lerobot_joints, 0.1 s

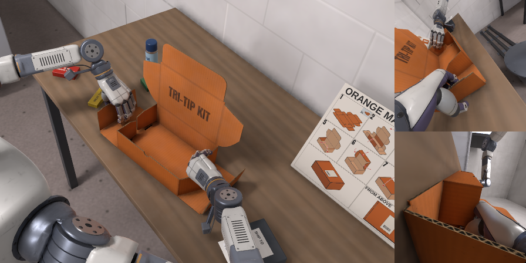R joints 46 69 -71 109 156 -11 -153, 557 -204 868, 84 22 -50, -14 97 19, 0, tips 9 42 122, 21 52 125, 5 54 124, -12 55 123, -28 50 109. L joints 65 38 -66 79 103 -77 -65, 565 146 855, 0 -1 -100, 15 99 0, 32, tips 15 -23 124, 21 -70 126, 4 -70 125, -13 -70 121, -27 -73 109. Torso joints 645. Base. Camera -109 -531 1798, 60 33 -73, 54 -84 7
{"right_j1.pos": 46.2, "right_j2.pos": 69.1, "right_j3.pos": -71.5, "right_j4.pos": 109.3, "right_j5.pos": 156.1, "right_j6.pos": -10.9, "right_j7.pos": -152.9, "right_grip.pos": 0, "right_thumb_x.pos": 9.3, "right_thumb_y.pos": 41.8, "right_thumb_z.pos": 122.0, "right_index_x.pos": 20.9, "right_index_y.pos": 52.4, "right_index_z.pos": 125.4, "right_middle_x.pos": 5.0, "right_middle_y.pos": 53.6, "right_middle_z.pos": 124.4, "right_ring_x.pos": -12.1, "right_ring_y.pos": 54.5, "right_ring_z.pos": 122.5, "right_little_x.pos": -28.0, "right_little_y.pos": 49.5, "right_little_z.pos": 109.5, "left_j1.pos": 64.9, "left_j2.pos": 37.9, "left_j3.pos": -65.7, "left_j4.pos": 78.8, "left_j5.pos": 102.5, "left_j6.pos": -76.9, "left_j7.pos": -65.3, "left_grip.pos": 33, "left_thumb_x.pos": 15.3, "left_thumb_y.pos": -23.4, "left_thumb_z.pos": 124.4, "left_index_x.pos": 20.5, "left_index_y.pos": -70.3, "left_index_z.pos": 125.6, "left_middle_x.pos": 4.3, "left_middle_y.pos": -70.2, "left_middle_z.pos": 125.3, "left_ring_x.pos": -12.8, "left_ring_y.pos": -70.4, "left_ring_z.pos": 121.5, "left_little_x.pos": -27.4, "left_little_y.pos": -72.5, "left_little_z.pos": 109.1, "t1.pos": 644.8, "forward.pos": 0.0, "left.pos": 0.0, "turn_left.pos": 0.0}

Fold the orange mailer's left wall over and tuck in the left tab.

{"right_j1.pos": 40.2, "right_j2.pos": 67.2, "right_j3.pos": -66.4, "right_j4.pos": 107.9, "right_j5.pos": 157.1, "right_j6.pos": -11.4, "right_j7.pos": -158.4, "right_grip.pos": 0, "right_thumb_x.pos": 20.5, "right_thumb_y.pos": 79.7, "right_thumb_z.pos": 99.1, "right_index_x.pos": 18.9, "right_index_y.pos": 28.7, "right_index_z.pos": 113.1, "right_middle_x.pos": 5.0, "right_middle_y.pos": 42.5, "right_middle_z.pos": 118.3, "right_ring_x.pos": -11.1, "right_ring_y.pos": 45.9, "right_ring_z.pos": 118.7, "right_little_x.pos": -27.9, "right_little_y.pos": 49.5, "right_little_z.pos": 109.5, "left_j1.pos": 65.1, "left_j2.pos": 37.6, "left_j3.pos": -65.7, "left_j4.pos": 78.2, "left_j5.pos": 102.5, "left_j6.pos": -77.1, "left_j7.pos": -65.5, "left_grip.pos": 34, "left_thumb_x.pos": 15.2, "left_thumb_y.pos": -23.5, "left_thumb_z.pos": 124.4, "left_index_x.pos": 20.6, "left_index_y.pos": -70.2, "left_index_z.pos": 125.6, "left_middle_x.pos": 4.1, "left_middle_y.pos": -69.5, "left_middle_z.pos": 125.2, "left_ring_x.pos": -12.8, "left_ring_y.pos": -70.5, "left_ring_z.pos": 121.5, "left_little_x.pos": -27.1, "left_little_y.pos": -71.9, "left_little_z.pos": 108.8, "t1.pos": 643.8, "forward.pos": 0.0, "left.pos": 0.0, "turn_left.pos": 0.0}
